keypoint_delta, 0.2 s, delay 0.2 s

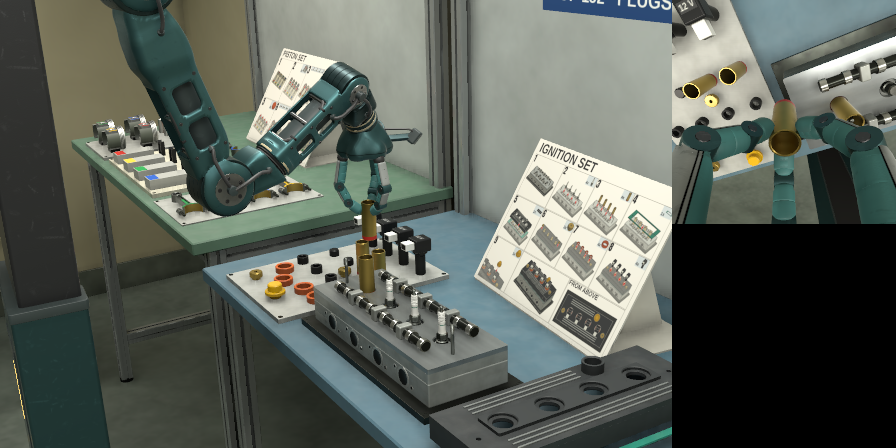R 26 522 1614, 0 100 1, -40 1 -92, 20, tips 0 -18 151, 17 10 152, -15 9 152. Base. Camera 715, -2 33 95, 100 6 0

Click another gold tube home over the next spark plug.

R521485383498501482503500512t500519490i476486485m524486484 B500500500
